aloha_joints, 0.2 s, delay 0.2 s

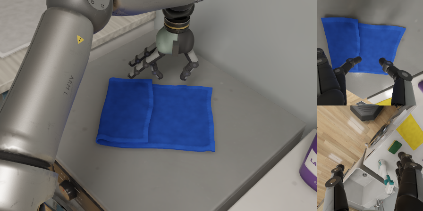R joints 145 -13 -134 60 -77 73 58, 552 21 1183, 0 0 -100, 0 100 0, 126, tips 0 -75 145, 23 74 147, 0 74 147, -23 74 147. L joints -16 121 -29 60 -62 48 -111, 311 802 970, 0 1 -100, 100 0 0, 42, tips 0 31 145, 23 -103 129, 0 -29 147, -23 -102 129. Torso joints 655. Camera 258 -8 1656, 2 71 -70, 100 2 5
[-0.280, 2.110, -0.510, 1.048, -1.078, 0.834, -1.935, 0.34, 0.000, 0.031, 0.145, 0.023, -0.103, 0.129, 0.000, -0.029, 0.147, -0.023, -0.102, 0.129, 2.523, -0.219, -2.343, 1.051, -1.345, 1.266, 1.014, 1.00, 0.000, -0.075, 0.145, 0.023, 0.074, 0.147, 0.000, 0.074, 0.147, -0.023, 0.074, 0.147, 0.655]

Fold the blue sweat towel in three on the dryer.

[-0.223, 2.097, -0.436, 1.217, -1.087, 0.700, -1.815, 0.33, 0.000, 0.031, 0.145, 0.023, -0.103, 0.129, 0.000, -0.029, 0.147, -0.023, -0.102, 0.129, 2.523, -0.220, -2.344, 1.051, -1.345, 1.266, 1.014, 1.00, 0.000, -0.075, 0.145, 0.023, 0.074, 0.147, 0.000, 0.074, 0.147, -0.023, 0.074, 0.147, 0.655]
